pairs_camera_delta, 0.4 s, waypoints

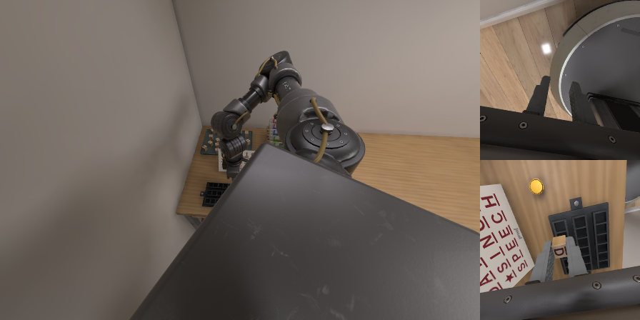R -24 76 714, 0 60 80, -6 80 -60, 19. L -155 883 700, 0 61 79, 53 -67 52, 30. Base. Head -58 53. Camera 1572, 0 -61 -80

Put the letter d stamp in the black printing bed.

R: position x=+0 y=+9 z=+11 rotation rx=-0.1 ry=+0.7 rz=+1.0 grip=-9 | L: position x=+0 y=+0 z=+0
